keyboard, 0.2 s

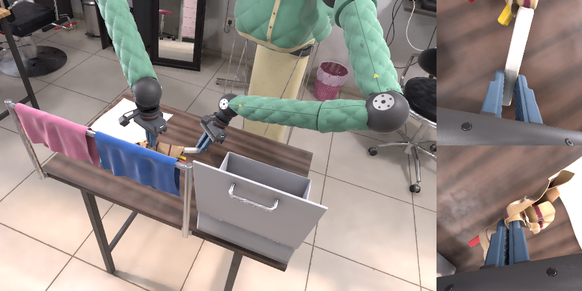R -154 760 784, 2 100 1, -76 0 65, 3. L 14 860 872, -46 85 -25, -48 0 88, 15. Camera 1653, 7 69 72, 100 -10 0

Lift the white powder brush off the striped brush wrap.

R> a4 r2 s2 L> x7
